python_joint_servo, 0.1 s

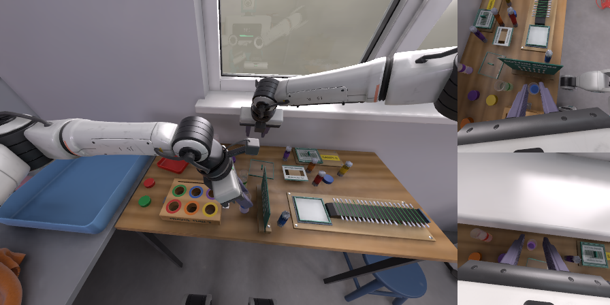R joints 109 13 -122 78 -97 55 74, 657 -82 111, 53 -3 -85, -6 -100 0, 49. L joints 85 29 -88 119 -101 67 16, 377 -34 91, 10 -41 -91, -97 -25 0, 29. Torso joints 277. Base. Camera 152 4 490, 72 3 -70, 5 -100 0
right.servo_j([1.909, 0.222, -2.137, 1.359, -1.692, 0.963, 1.293])
right.gripper.move(0.049)
left.servo_j([1.490, 0.498, -1.543, 2.076, -1.754, 1.175, 0.278])
left.gripper.move(0.029)
torso.move(0.277)
base.move(0.000, 0.000, 0.000)

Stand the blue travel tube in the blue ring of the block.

left.servo_j([1.539, 0.591, -1.481, 2.098, -1.639, 1.219, 0.197])
left.gripper.move(0.025)
